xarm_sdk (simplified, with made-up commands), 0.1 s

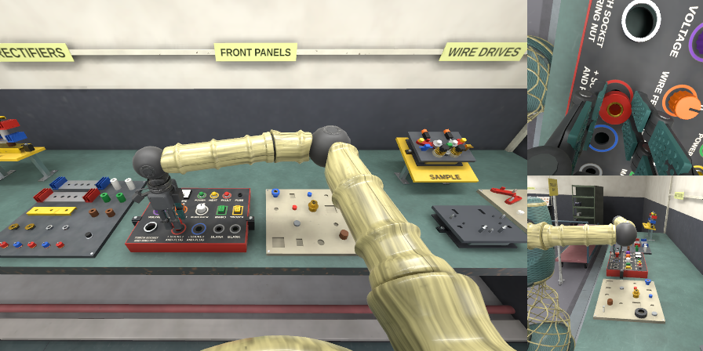R 626 179 898, 0 0 -100, 98 -21 0, 30. Base. Head -12 38. Camera 123 -18 1435, 77 -16 -61, -21 -98 0
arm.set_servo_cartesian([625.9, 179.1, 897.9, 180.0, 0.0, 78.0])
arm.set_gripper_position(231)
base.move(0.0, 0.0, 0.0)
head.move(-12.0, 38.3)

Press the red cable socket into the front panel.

arm.set_servo_cartesian([626.1, 179.6, 888.6, 180.0, 0.0, 78.0])
arm.set_gripper_position(0)
base.move(0.0, -0.2, 0.0)
head.move(-11.9, 38.3)
